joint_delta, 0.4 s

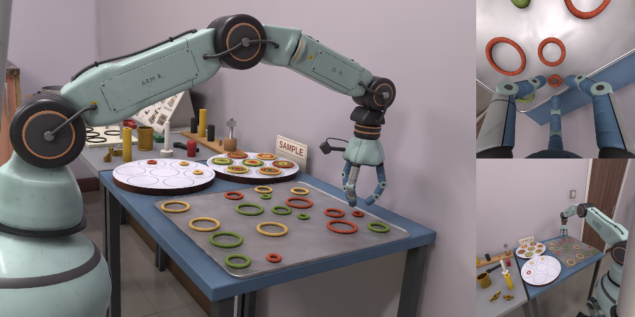R joints 18 50 53 4 69 -34, 612 -196 48, -1 2 -100, 96 26 0, 36, tips 0 -26 147, 23 13 147, -22 13 147. Torso joints 255. Base. Camera -293 -832 419, 62 74 -26, 78 -63 5

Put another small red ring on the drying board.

R502511498495484525501t500499500i501499500m500500500 B500500500
